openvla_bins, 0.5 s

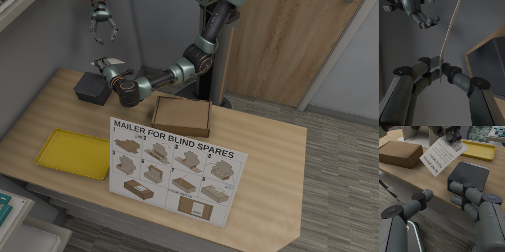R -359 -375 1101, 22 97 -6, -97 21 -15, 26, tips 0 -22 146, 12 20 146, -12 21 147. L -349 -236 1001, -61 -55 57, -1 73 68, 0, tips 0 6 145, 12 -7 146, -12 -6 146. Base. Camera 905, 1 -53 -84

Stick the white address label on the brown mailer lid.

128 128 128 128 128 128 52 128 128 128 128 128 128 128 128 128 133 122 130 126 131 134 0 128 128 128 128 128 128 128 128 128 128 128 128
